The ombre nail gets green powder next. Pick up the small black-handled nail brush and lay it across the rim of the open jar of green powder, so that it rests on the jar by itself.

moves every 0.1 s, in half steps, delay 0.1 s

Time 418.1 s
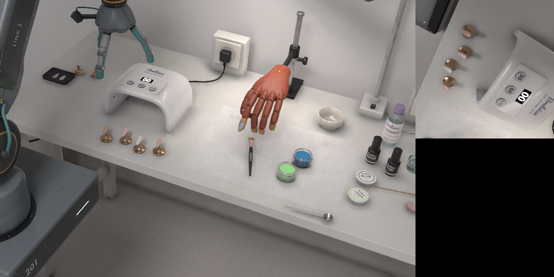C539 R456684560500600500540500592142t500418647i571541647m429541647e431581497

R501498498
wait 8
R502498496t500501500i499500500m501500500
R511500490500496500500t500512500i490494500m510494500
R525502482500494500500
R538504473500490500500t500511499i491495499m509495499
R549506467500488500500t500507499i491495499m509495499
R559508460500484500500t500506500i490495500m510495500
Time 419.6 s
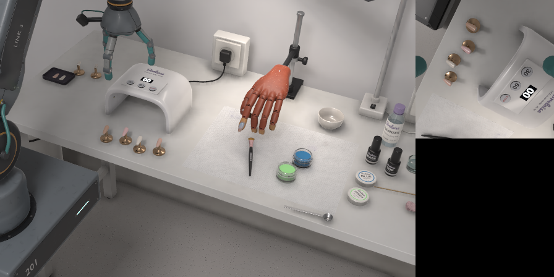C539 R462685556500600500535500594119t500432646i558534647m442534647e433581495

R567510455500482500500t500505500i490494500m510494500
R579512449500480500500t500506500i489494500m511494500
R585516445500478500500t500507500i490494500m510494500
R591520441500478500500t500508500i490494500m510494500
R593522440501476498500t500508500i490494496m510494496
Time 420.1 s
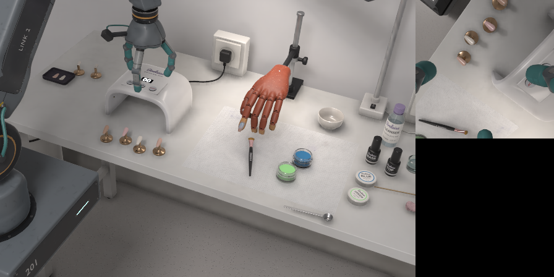C539 R477688547499600500522500598092t500441646i544526647m456526647e440582492

R594526438501476498500t500508500i490494493m510494493
R593528440500476500500t500509500i489494488m511494488
R595530441500476500500t500510499i489494489m511494489
R594532443500474500500t500512494i490494493m510494493
R594534443501474498500t500512490i491494497m509494497
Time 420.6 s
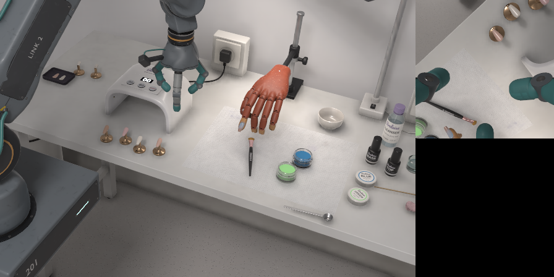C539 R500695533499600500501500600053t500457645i526515633m474515633e455586488

R592538444499474497500t500512488i490494499m510494499
R591540445499476497500t500511492i495497500m505497500
R590544447501476498500t500508496i495498500m505498500
R589550451500476500500t500506498i497499500m503499500
R588554453500476500500t500505499
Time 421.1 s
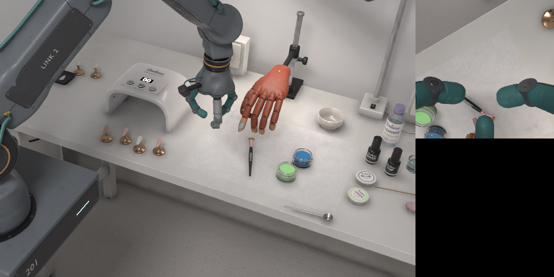C539 R518704523499600500484500599030t500472633i518510633m482510633e466593486

R583556459501476498500t500505500i499499500m501499500
R576558465501478498500t500503500
R566558474501480498500t500507497i492495495m508495495
R556558481499482497500t500504500i500499500m500499500
R545556491499484497500t500506497i493496495m507496495
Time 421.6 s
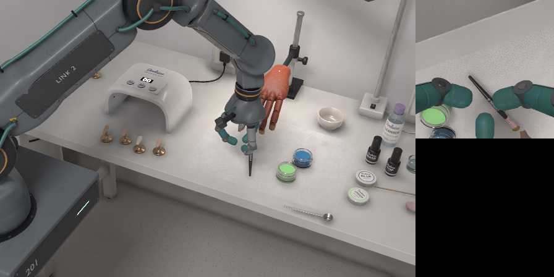C539 R537718515499600500466500594015t500481631i512507630m488507630e482609484

R534554497501486498500t500500501i504502502m496502502
R523548503500488500500
R515540506500492500500
R509530510
R504522511501498498500t500500501
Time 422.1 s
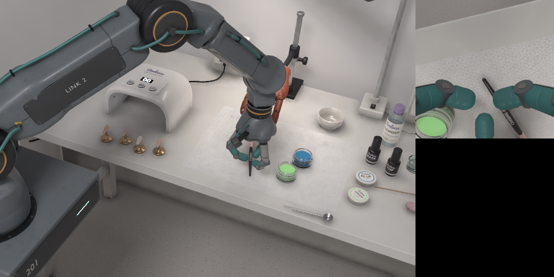C539 R542728516499600500459500591020t500481632i515509632m485509632e486617485

R499514506
hold
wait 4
R499496497
hold
hold
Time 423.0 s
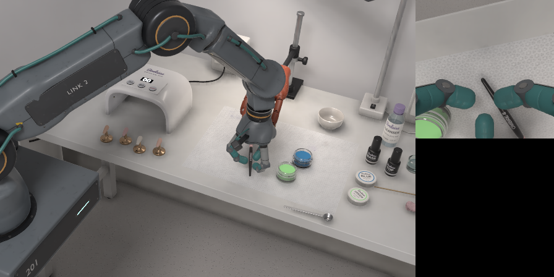C539 R543730517500600500458500591021t500482633i516509632m484509632e487620487

R499496497
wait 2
R498498499
R498500504
R499506513
R502514520
R504522526
R505528524
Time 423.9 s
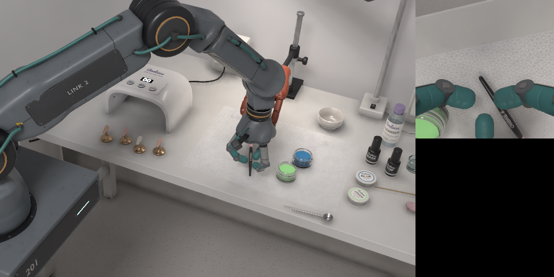C539 R543731519500600500458500591021t500482633i516509632m484509632e487622488

R503530519500498500500
R501530513
R499526506
R499522502
R500516500
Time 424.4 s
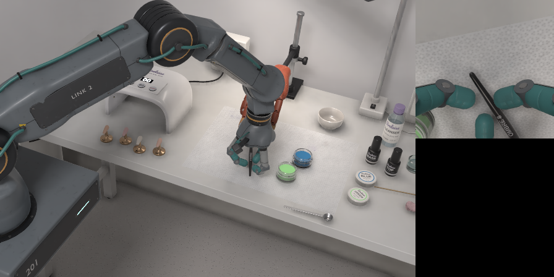C539 R544738523500600500457500591021t500482633i516509632m484509632e489629491

R498510499
R498504499
hold
hold
Rt500502499i499500500m501500500
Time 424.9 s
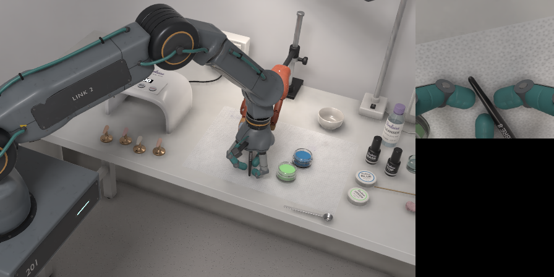C539 R544740523500600500457500591021t500482633i516509632m484509632e489630491

Rt500505499i496498500m504498500
Rt500505500
Rt500504500i496498500m504498500
Rt500504500i496498500m504498500
Rt500504500i496498500m504498500
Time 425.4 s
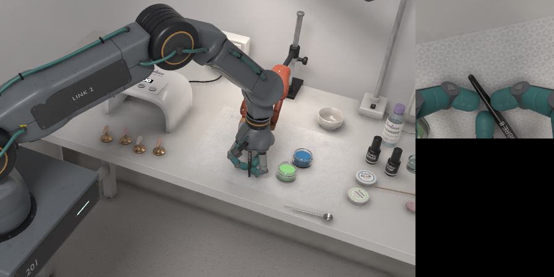C539 R544740523500600500457500591012t500487632i512507632m488507632e489630491

Rt500504500i500499500m504498500
Rt500505500m505497500
Rt500505500
Rt500505499i499500499m505497499
Rt500501498i496498498m502499498
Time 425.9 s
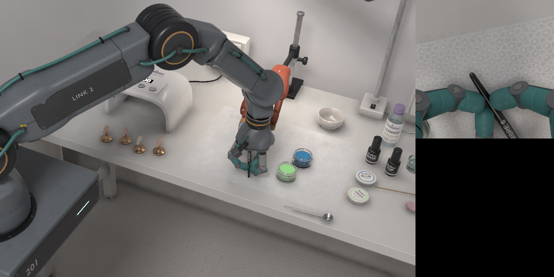C539 R544740523500600500457500591005t500492633i513507633m492504633e489630491

Rt500503497i494497496m504498496
hold
R500494500i494497496m505498496
R500488500t500504497i493496496
R499482497t500505497m506497496
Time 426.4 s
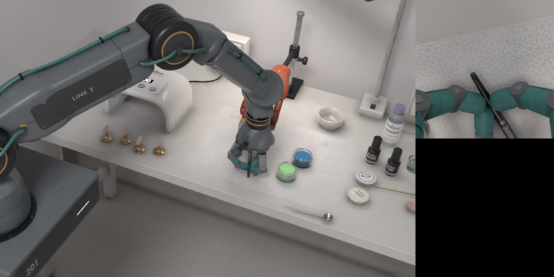C539 R544740523500600500457500591004t500492633i512507633m493503633e489630491

R499476493t500505496i492495495m507497495
R498472490
R497468488
R497470486
R497476486
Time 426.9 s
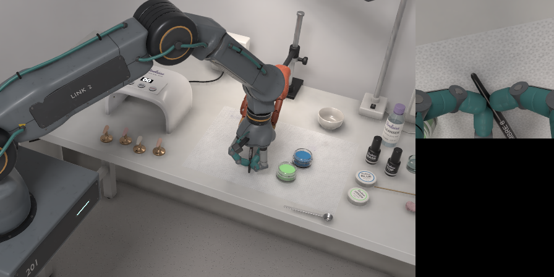C539 R544736522500600500457500590003t500493633i512507633m493503632e488626490

R498484488
hold
hold
hold
R501498498
R508496492
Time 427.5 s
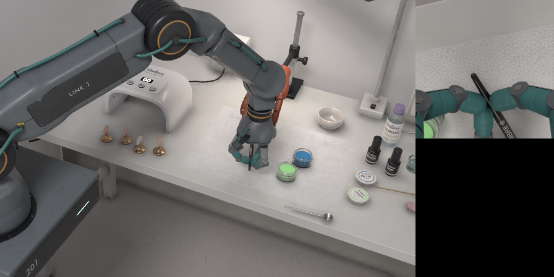C539 R543733520500600500457500591003t500493633i512507633m493503632e488623488

R515494485
R526492474
R535490469
R543490466
R546488463
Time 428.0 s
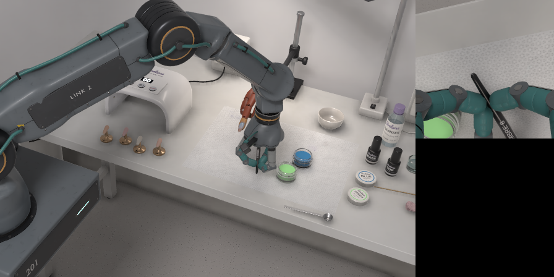C539 R549731515500600500457500591003t500493633i512507633m493503632e491626485

R547488461
R545490461
R542492464
R538494466
R535498469
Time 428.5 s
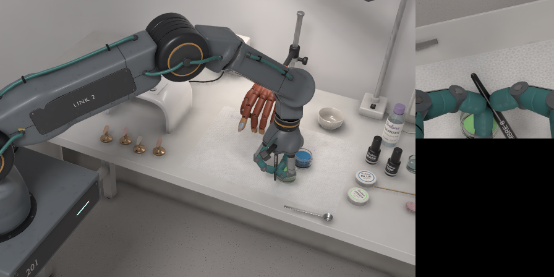C539 R559730508499600500458500591003t500493633i512507633m493503632e494630481

R531502474
R522508479
R515512485
R508512491t500505496i492494495m508497494
R504512495
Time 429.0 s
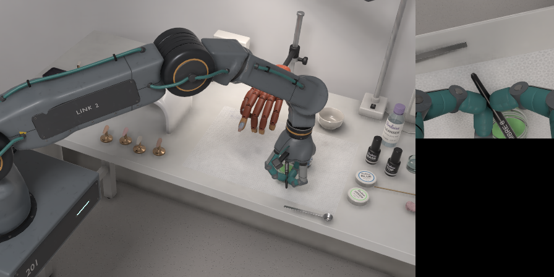C539 R565732503499600500458500591003t500493633i512507633m493502632e498637478

hold
hold
hold
hold
hold
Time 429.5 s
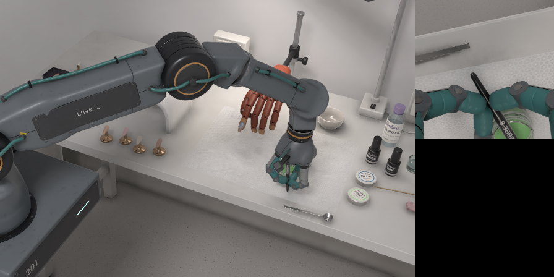C539 R565733503500600500457500591003t500492633i512507633m493502632e498637478

hold
hold
hold
Rt500503498i496497498m504499497
Rt500501500i499500500m501500500
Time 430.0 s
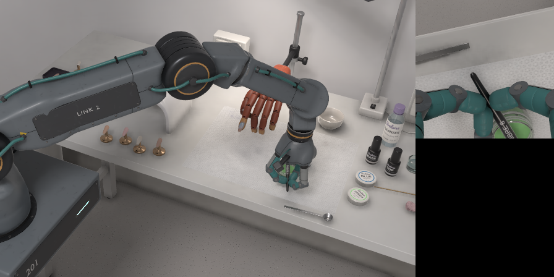C539 R565733503500600500457500591003t500492633i512507633m493502632e498637478

Rt500498500i502501500m498501500
Rt500496500i504502500m496502500
Rt500489500i508504500m491505500
Rt500489500i508505500m491506500
Ri503502500
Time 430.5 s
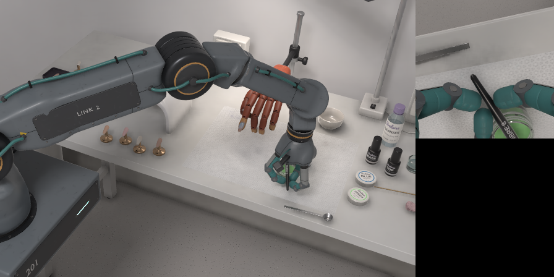C539 R565733503500600500457500591016t500485633i517509633m487506632e498637478

Ri499500500m496504500
hold
hold
R499494497
R499486497
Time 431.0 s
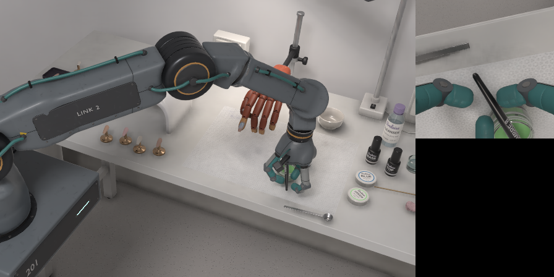C539 R565733503500600500457500591025t500479633i518510633m482510632e498637478

R499474497
R498460495
R498444490
R496432483
R496424474
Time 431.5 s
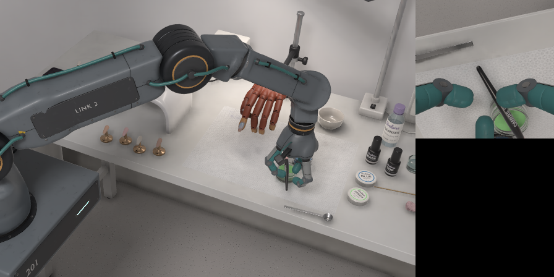C539 R565726502500600500457500590025t500479633i518510633m482510632e497633477

R493424466
R493430460
R493440460
R495456467
R496474479
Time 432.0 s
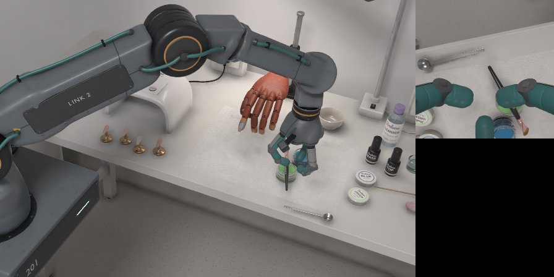C539 R564711495500600500457500590025t500479633i518510633m482510632e494621472

hold
hold
hold
hold
hold
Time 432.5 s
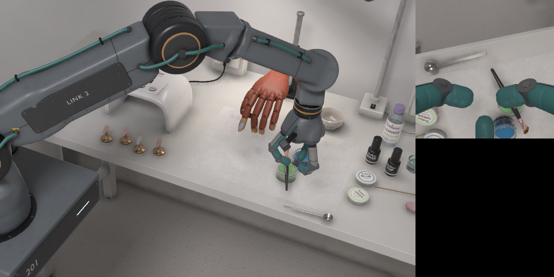C539 R564709493500600500458500591025t500479633i518510633m482510632e494619471

hold
hold
hold
hold
hold
